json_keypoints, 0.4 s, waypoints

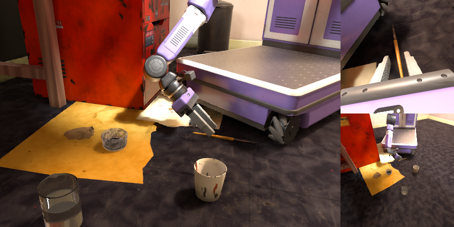R 478 56 29, -41 62 -68, 84 55 0, 36. Camera 1080 572 422, -59 -70 -40, -78 63 3
{"arm": {"points": [526.7, -17.7, 110.5, 454.6, 40.7, 29.4, 501.7, 71.6, 29.3]}}

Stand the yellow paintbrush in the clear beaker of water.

{"arm": {"points": [526.1, -14.6, 96.8, 454.2, 43.5, 15.3, 501.4, 74.6, 15.4]}}
